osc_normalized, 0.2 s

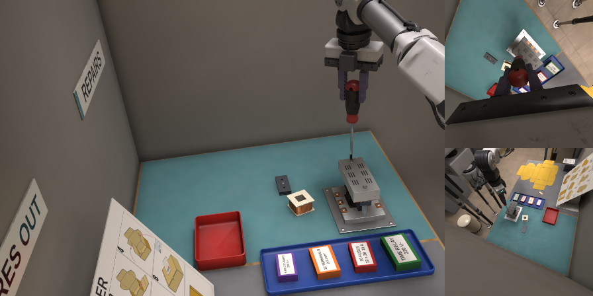R 566 -130 279, 0 -1 -100, -83 56 0, 31. Base. Camera 846 821 785, 2 -85 -53, -99 6 -13

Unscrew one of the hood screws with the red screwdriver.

[-0.002, 0.000, 0.003, 0.011, -0.003, -0.668, 0.61, 0.000, 0.000, 0.000]
